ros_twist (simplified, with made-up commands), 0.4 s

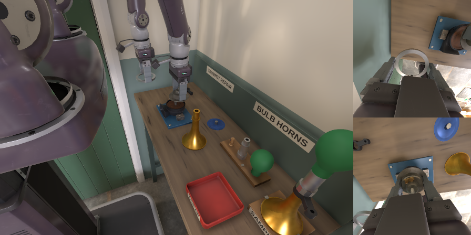R 406 151 105, 1 0 -100, 1 -100 0, 55. L 308 307 135, 1 0 -100, -2 -100 0, 87. Base. Camera 168 -416 474, 29 72 -63, 93 -37 0

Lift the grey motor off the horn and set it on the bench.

right_twist: {linear: {x: 0.188, y: -0.034, z: -0.032}, angular: {x: 0.00, y: 0.00, z: 0.00}}
right_gripper: {position: 0.045}
left_twist: {linear: {x: 0.001, y: 0.000, z: 0.000}, angular: {x: 0.00, y: 0.00, z: 0.00}}
left_gripper: {position: 0.076}
cmd_vel: {linear: {x: 0.000, y: 0.000}, angular: {z: 0.000}}
